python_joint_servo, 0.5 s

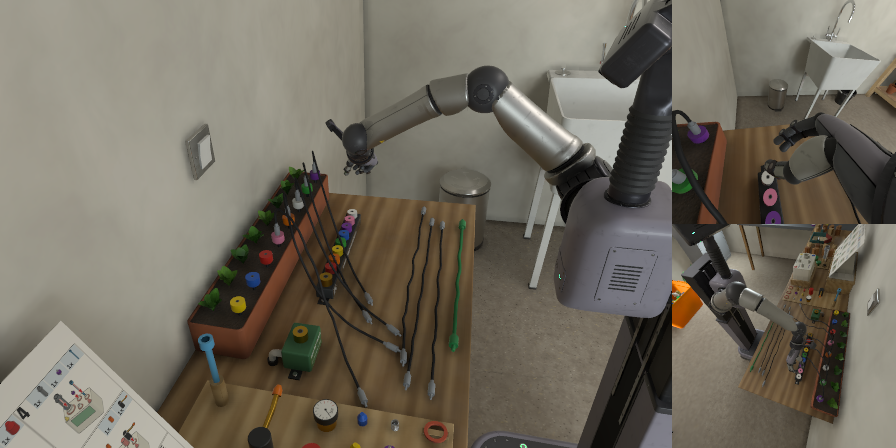R joints 135 10 1 76 122 62 -16, 595 -351 178, 53 -25 -81, -59 -79 -15, 21, tips 12 22 104, 20 56 105, 5 56 105, -8 33 56. Torso joints 731. Base. Camera 325 809 808, 22 -80 -56, -97 -24 -5
arm.servo_j([2.348, 0.176, 0.009, 1.323, 2.128, 1.087, -0.271])
arm.gripper.move(0.021)
arm.move_thumb(0.012, 0.022, 0.104)
arm.move_index(0.020, 0.056, 0.105)
arm.move_middle(0.005, 0.056, 0.105)
arm.move_ring(-0.008, 0.033, 0.056)
torso.move(0.731)
base.move(0.000, 0.000, 0.000)

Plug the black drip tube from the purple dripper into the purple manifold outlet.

arm.servo_j([2.288, 0.187, 0.184, 1.242, 2.469, 1.543, -0.304])
arm.move_thumb(0.013, 0.022, 0.104)
arm.move_index(0.020, 0.057, 0.105)
arm.move_middle(0.005, 0.056, 0.106)
arm.move_ring(-0.008, 0.034, 0.055)
